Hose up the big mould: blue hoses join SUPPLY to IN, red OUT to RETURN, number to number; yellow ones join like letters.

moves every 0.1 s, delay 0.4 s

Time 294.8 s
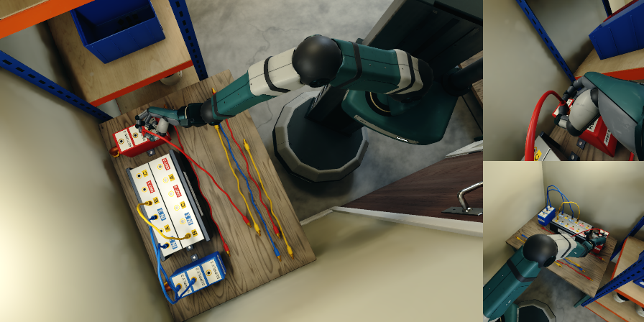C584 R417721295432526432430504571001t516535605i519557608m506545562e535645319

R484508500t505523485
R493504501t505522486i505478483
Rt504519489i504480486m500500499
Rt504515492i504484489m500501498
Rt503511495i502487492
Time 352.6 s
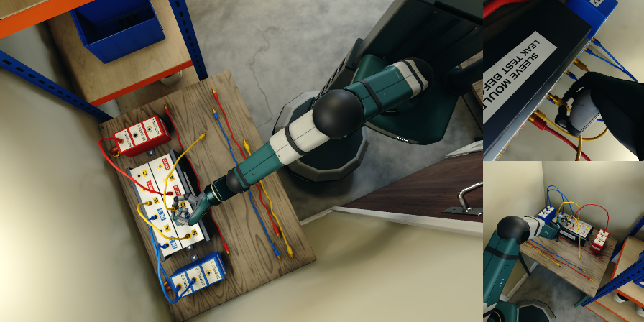C584 R442728240402518513489507401000t516536605i518557608m506544563e545645291

R502508502
hold
R501508502501500499500
hold
R501507501
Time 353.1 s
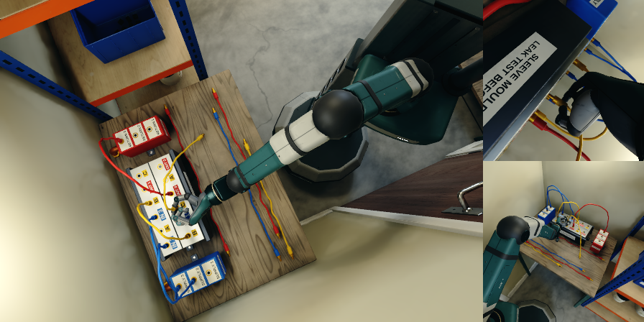C584 R442728240402518512489507401000t515536605i518557608m506544563e545645291

R501505501
R501502501
R501498501
R501495501
R501495501
R500497500
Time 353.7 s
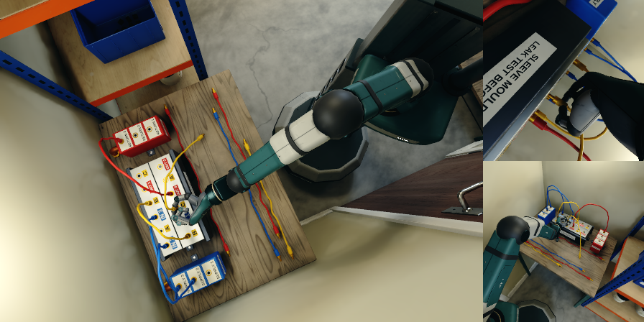C584 R442728240402518513489507401000t515536605i518557608m506544563e545645291

hold
hold
hold
hold
R502501501498500502500
